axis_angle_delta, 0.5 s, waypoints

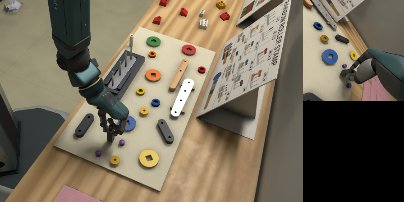R 352 -360 68, -12 -16 -98, 81 -59 0, 6, tips 15 30 124, 16 57 125, 6 43 74. Base. Camera 289 -805 763, 22 59 -78, 97 -24 10

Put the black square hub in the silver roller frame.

position: 2.1 5.8 4.3; rotation: -0.02 -0.02 1.00 6.9; gripper: 0.0; thumb: 0.1 1.1 -0.3; index: 0.1 -0.9 -0.4; middle: 0.0 0.0 -0.5
base: 0.0 0.0 0.0
